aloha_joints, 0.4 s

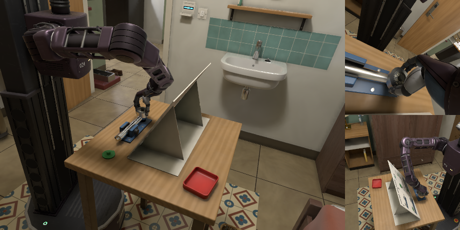R joints 104 19 -131 103 -34 47 80, 358 -1 861, 0 0 -100, -80 60 0, 51, tips 19 7 105, 19 71 105, 3 70 105, -8 34 50, -18 33 45. Torso joints 632. Base. Camera 541 -871 1356, -5 87 -50, 99 11 9
[1.817, 0.334, -2.294, 1.793, -0.590, 0.824, 1.393, 0.63, 0.019, 0.007, 0.105, 0.019, 0.071, 0.105, 0.003, 0.070, 0.105, -0.008, 0.034, 0.050, -0.018, 0.033, 0.045, 0.632, 0.000, 0.000, 0.000]

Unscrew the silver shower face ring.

[1.755, 0.100, -2.200, 1.601, -0.779, 1.337, 0.856, 0.47, 0.009, 0.023, 0.103, 0.019, 0.062, 0.105, 0.006, 0.061, 0.104, -0.008, 0.035, 0.048, -0.018, 0.034, 0.043, 0.632, 0.000, 0.000, 0.000]
